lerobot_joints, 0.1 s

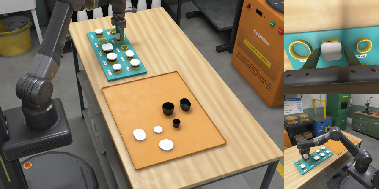R joints -45 57 48 0 74 45, 581 426 872, 0 0 -100, -1 -100 0, 62. Torso joints 388. Base. Camera 69 -1273 2015, 27 69 -67, 94 -35 1
{"j1.pos": -44.8, "j2.pos": 57.3, "j3.pos": 48.4, "j4.pos": 0.0, "j5.pos": 74.2, "j6.pos": 45.2, "grip.pos": 56, "t1.pos": 387.9, "forward.pos": 0.0, "left.pos": 0.0, "turn_left.pos": 0.0}

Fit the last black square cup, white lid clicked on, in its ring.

{"j1.pos": -44.9, "j2.pos": 57.1, "j3.pos": 48.2, "j4.pos": -0.1, "j5.pos": 74.6, "j6.pos": 45.3, "grip.pos": 56, "t1.pos": 388.1, "forward.pos": 0.1, "left.pos": 0.0, "turn_left.pos": 0.0}
